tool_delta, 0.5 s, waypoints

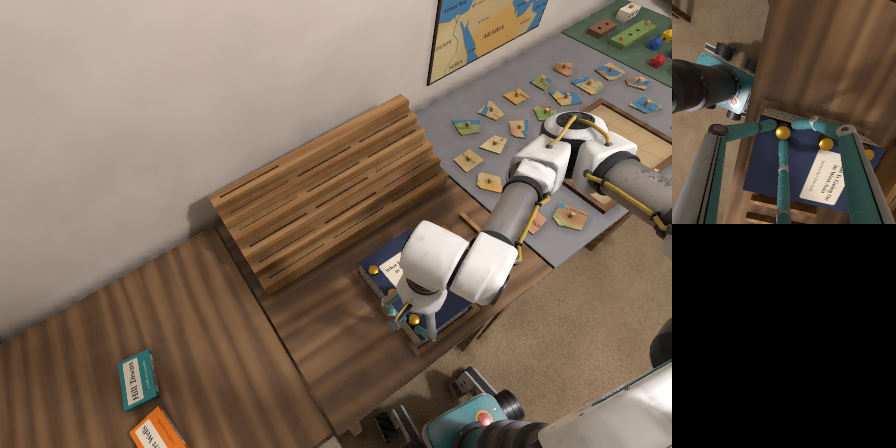R 95 770 251, 0 100 0, -34 0 94, 27, tips 0 -20 200, 17 10 199, -18 10 200. Base. Camera 1607, -7 84 54, 100 9 0

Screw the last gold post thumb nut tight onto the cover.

R499500501501500349501t500500500i500500500m500500500
